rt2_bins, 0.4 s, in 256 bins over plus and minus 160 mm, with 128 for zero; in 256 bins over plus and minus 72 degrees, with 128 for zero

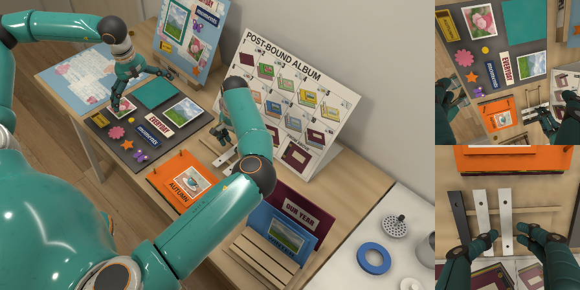R 609 -39 53, 1 1 -100, 7 100 1, 30, tips 0 -24 146, 12 23 147, -12 23 147. L 504 223 171, 16 -10 -98, 93 -31 18, 126, tips 0 94 133, 12 -93 134, -12 -93 134. Base. Camera 46 -483 963, 46 41 -79, 67 -74 1

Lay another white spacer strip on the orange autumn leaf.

0 128 129 117 128 128 128 194 128 128 128 128 128 128 128 128 128 128 128 128 128 128 128 0 128 128 128 128 128 128 128 128 128 128 128 128
